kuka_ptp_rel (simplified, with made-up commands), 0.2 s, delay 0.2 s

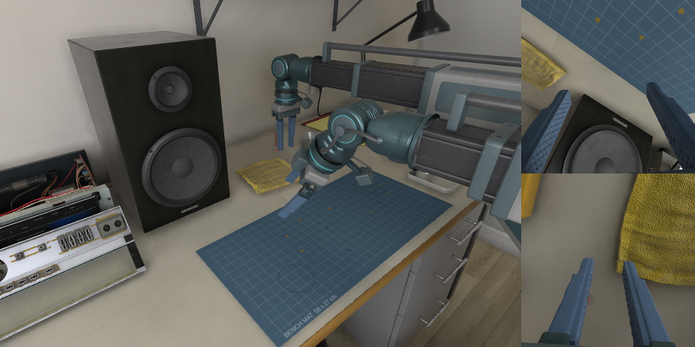R joints 34 134 107 0 -90 10, 584 -527 61, 0 0 -100, 68 73 0, 30. L joints -36 7 50 0 -55 38, 533 -179 106, 47 -34 -82, 5 93 -36, 80. Torso joints 571. Camera 469 366 471, 19 -85 -50, -98 -20 -3

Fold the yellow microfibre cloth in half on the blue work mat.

R: PTP_REL {A1 -0.65, A2 -5.7, A3 -5.7, A4 0.03, A5 -0.09, A6 6.19}
